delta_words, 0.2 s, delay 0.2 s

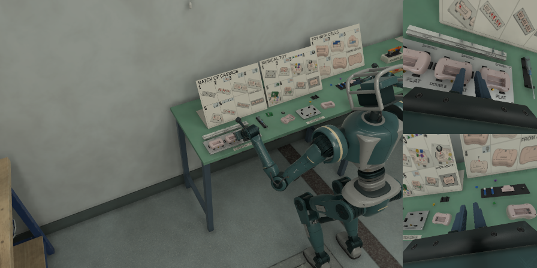R 888 1269 1762, -44 56 70, 85 1 53, 16. L 140 1380 1453, -26 71 66, 91 -5 41, 22. Base. Camera 2242, -4 68 73, 100 6 0

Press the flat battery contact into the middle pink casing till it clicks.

R right 0 L right 2 down 5 away 1 tipaway 0 close 1 B500500500
